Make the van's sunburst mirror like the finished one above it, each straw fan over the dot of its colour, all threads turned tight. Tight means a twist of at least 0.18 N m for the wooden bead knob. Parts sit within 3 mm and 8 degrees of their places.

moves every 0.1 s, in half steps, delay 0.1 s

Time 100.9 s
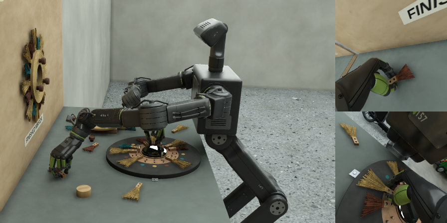C519 R496680681500600500600500506011t515533624i524559625m507559625r490543555l478542551e472638748 L413683604499600500573500569020t515471624i523436625m506435625r490459566l479461559e496616582

hold
hold
Rt502515496i499493498 Lt500499500m500501500
Rt501507498i500497499m499495498 Lt500495500i500504500m500505500
Rt500499500i500501500m500501500
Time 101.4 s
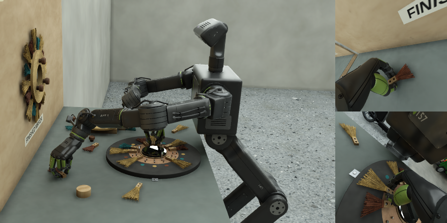C519 R496680681500600500600500506011t516534624i524560625m507559625r490543555l478542551e472638748 L413683604499600500573500569020t515470624i523436625m506436625r490459566l479461559e496616583

Rt500498500i500502500m500502500 Lm500505500
Rt500497500i500503500m500503500 Lt500501500i500504500m500501500
Lt500495499i500501500m500502499
Lt501488496i499504498m500505497r500500498l500499498
